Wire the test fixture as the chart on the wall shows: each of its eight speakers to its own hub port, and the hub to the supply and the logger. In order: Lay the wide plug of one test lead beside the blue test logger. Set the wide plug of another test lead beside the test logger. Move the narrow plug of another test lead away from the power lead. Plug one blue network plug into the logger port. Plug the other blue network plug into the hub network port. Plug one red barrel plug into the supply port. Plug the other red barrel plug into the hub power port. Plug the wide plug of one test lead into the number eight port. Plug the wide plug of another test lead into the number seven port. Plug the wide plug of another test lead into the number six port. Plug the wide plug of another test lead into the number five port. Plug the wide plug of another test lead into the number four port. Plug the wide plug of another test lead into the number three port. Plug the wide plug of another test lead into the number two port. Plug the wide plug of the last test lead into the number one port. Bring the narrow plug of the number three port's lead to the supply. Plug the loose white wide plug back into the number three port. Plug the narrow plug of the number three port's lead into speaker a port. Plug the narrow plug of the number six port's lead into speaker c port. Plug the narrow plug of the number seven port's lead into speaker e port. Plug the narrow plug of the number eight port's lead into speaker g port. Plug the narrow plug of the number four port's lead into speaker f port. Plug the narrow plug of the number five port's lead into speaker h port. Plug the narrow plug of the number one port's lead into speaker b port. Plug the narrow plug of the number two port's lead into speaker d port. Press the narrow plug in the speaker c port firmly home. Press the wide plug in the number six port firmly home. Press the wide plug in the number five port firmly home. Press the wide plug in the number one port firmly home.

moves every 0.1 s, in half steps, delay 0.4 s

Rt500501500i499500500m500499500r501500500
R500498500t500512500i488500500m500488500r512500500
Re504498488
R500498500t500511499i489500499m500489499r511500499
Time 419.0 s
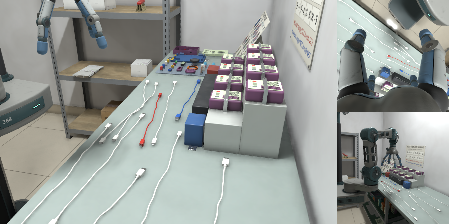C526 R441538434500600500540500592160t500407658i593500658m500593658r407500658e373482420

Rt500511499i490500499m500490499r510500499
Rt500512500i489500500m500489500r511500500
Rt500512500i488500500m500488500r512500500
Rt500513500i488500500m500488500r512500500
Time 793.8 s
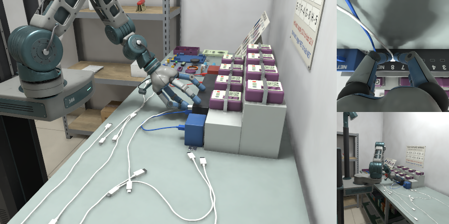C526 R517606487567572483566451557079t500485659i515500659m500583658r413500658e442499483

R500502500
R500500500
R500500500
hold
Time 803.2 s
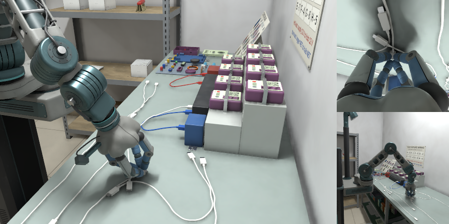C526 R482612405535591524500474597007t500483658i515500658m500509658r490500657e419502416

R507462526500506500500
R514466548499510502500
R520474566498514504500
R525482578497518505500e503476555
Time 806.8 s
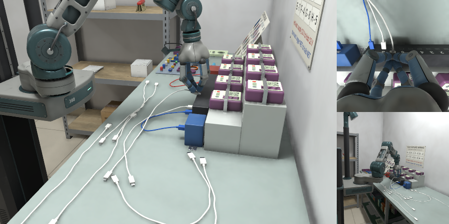C526 R527593493513599496585491552008t500483658i515500658m500510658r489500658e457497473

hold
Rt500497499i502500500r507500496
hold
hold
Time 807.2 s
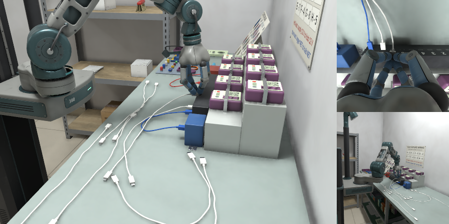C526 R527595493514599496585490552008t500483658i515500658m500510658r489500658e458498473

Rt500497499i502500500
Rt500497499i502500500
Rt500496500i502500500
Rt500495501i502500500
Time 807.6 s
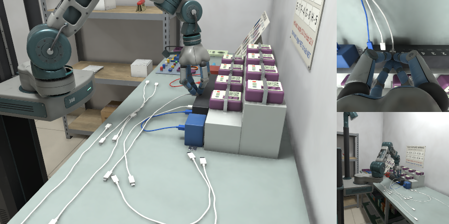C526 R527595493514599496585490552010t500480657i516500658m500510658r490500658e458498473

Rt500494501i502500500
Rt500494501i502500500
Rt500495501i502500500
Ri502500500
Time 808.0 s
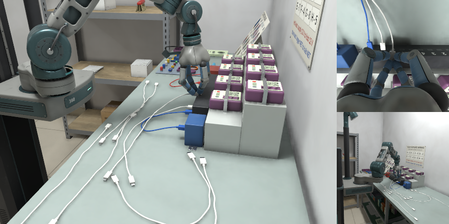C526 R527595493514599496585490552014t500476656i518500658m500510658r490500657e458498473

Rt500499500i502500500
Ri502500500
R497500501498500495500i502500499
R497502501497500489500i502500500
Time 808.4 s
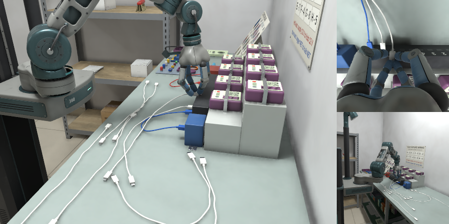C526 R527595493514599496585490552022t500469658i520500658m500510658r490500657e458498473

R495502502495500479500i502500500
R493502501494500472500i502500500
R491502500492500467500i502500500
R493504501491500464500i502500500
R492506503491500464500t500501500i503500500
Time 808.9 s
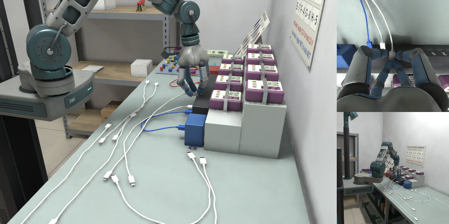C526 R527595493519598495584486553022t500469658i523500657m500510658r490500657e454496473

R493504501492500467500i503500500
R495504502493500474500i503500500
R497504501495502484500
R499502502497502492500
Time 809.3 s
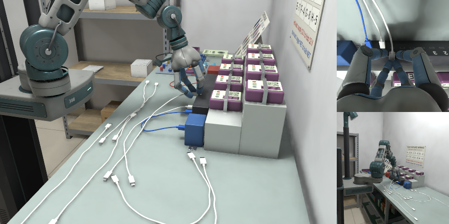C526 R526596493540591490579471554022t500469658i525500657m500510658r490500657e448494474

R500500500499500497500
hold
hold
hold
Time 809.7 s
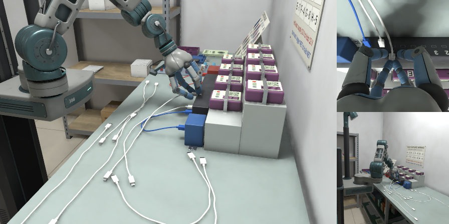C526 R525596493557581485573459555021t500470658i528500657m500510658r489500657e444494478

Rt500505500i495500500m500496500r505500500
hold
Rt500505500i495500500m500498499r505500499
Rt500506500i495500500m500498498
Rt500500499i495500500r505500498
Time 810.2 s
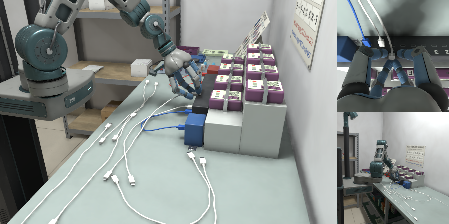C526 R525596493557581485572459555020t500471658i527500657m500510658r489500658e444494478

Rt500501499i499500500m500496498
Rt500509496i488500494m500484492r516500491
R497500501t500518492i477500487m500473483r528500482
R492498503t500522489i469500481m500465475r535500474
